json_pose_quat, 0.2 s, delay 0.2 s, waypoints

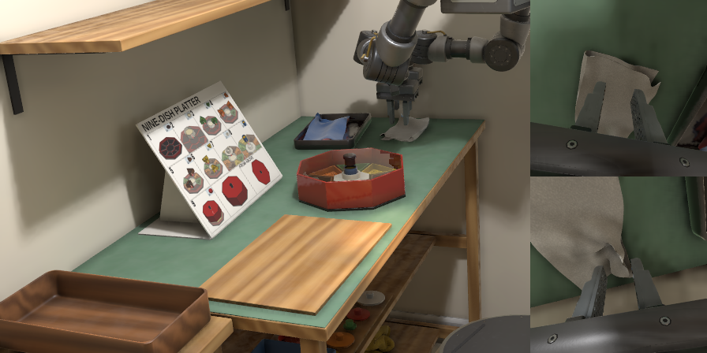R 516 -234 55, 8 -6 -99, 96 26 7, 30. L 429 -78 60, 10 -16 -98, 96 27 5, 31. Base. Camera -870 1877 695, 65 -69 -31, -74 -66 -10
{"right": {"position": [0.516, -0.234, 0.055], "rotation": [0.050, 0.608, 0.793, 0.004], "gripper": 0.030}, "left": {"position": [0.429, -0.078, 0.060], "rotation": [0.088, 0.604, 0.791, -0.033], "gripper": 0.031}, "base": [0.000, 0.000, 0.000]}

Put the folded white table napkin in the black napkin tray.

{"right": {"position": [0.480, -0.247, 0.055], "rotation": [0.044, 0.608, 0.793, 0.001]}, "left": {"position": [0.415, -0.081, 0.057], "rotation": [0.083, 0.604, 0.792, -0.031]}, "base": [0.001, 0.000, 0.000]}
